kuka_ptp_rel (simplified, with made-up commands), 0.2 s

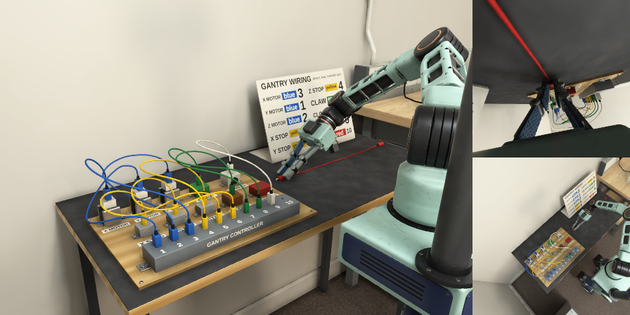R joints 61 70 47 81 1 67 62, 520 -87 22, 1 79 -62, -100 1 0, 13. Torso joints 308. Base. Camera -309 676 514, 76 -53 -37, -58 -82 -1

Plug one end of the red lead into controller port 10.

PTP_REL {A1 1.49, A2 -1.77, A3 2.90, A4 1.62, A5 -1.29, A6 0.84, A7 -0.82}
GRIP(0.0)
